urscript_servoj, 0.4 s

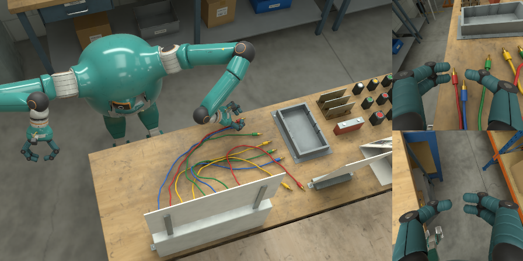R joints 163 111 -96 137 -87 105 -25, 396 -369 1099, 49 -30 -82, -27 -95 18, 18, tips 0 -18 129, 12 17 131, -12 17 130. L joints 145 88 -126 131 -101 116 58, 376 454 960, -8 82 -57, 99 0 -14, 24, tips 0 21 129, 12 -20 131, -12 -20 131. Torso joints 386. Base. Camera 1156 -19 2390, -47 16 -87, 31 95 0
servoj([2.8393, 1.9351, -1.6753, 2.3931, -1.5221, 1.8258, -0.4340]) # right
rq_move(218) # right
set_thumb([0.000, -0.018, 0.129]) # right
set_index([0.012, 0.017, 0.131]) # right
set_middle([-0.012, 0.017, 0.130]) # right
servoj([2.5280, 1.5287, -2.2077, 2.2861, -1.7633, 2.0182, 1.0095]) # left
rq_move(207) # left
set_thumb([0.000, 0.021, 0.129]) # left
set_index([0.012, -0.020, 0.131]) # left
set_middle([-0.012, -0.020, 0.131]) # left
set_torso([0.386])
set_base([0.000, 0.000, 0.0000])

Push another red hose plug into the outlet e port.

servoj([2.8394, 1.9341, -1.6752, 2.3932, -1.5217, 1.8259, -0.4331]) # right
rq_move(217) # right
set_thumb([0.000, -0.018, 0.130]) # right
set_index([0.012, 0.017, 0.130]) # right
servoj([2.4948, 1.5483, -2.2250, 2.2910, -1.7940, 1.9937, 0.9670]) # left
rq_move(210) # left
set_index([0.012, -0.019, 0.131]) # left
set_middle([-0.012, -0.019, 0.131]) # left
